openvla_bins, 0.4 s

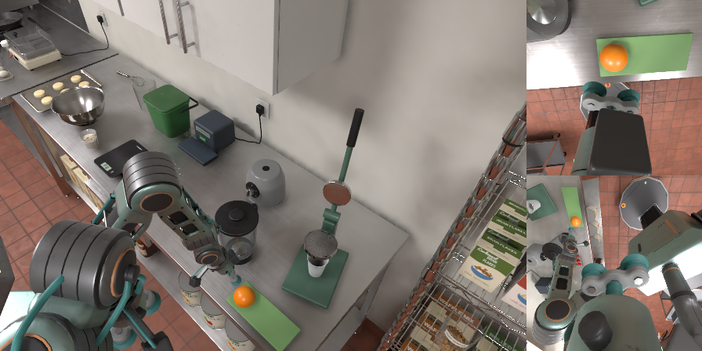R -166 188 484, -4 58 82, -49 70 -52, 40. L -92 300 1118, 31 57 76, 47 60 -64, 40. Camera 1181, 0 -70 -71

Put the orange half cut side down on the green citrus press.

128 128 128 128 128 128 255 129 175 151 135 146 145 255
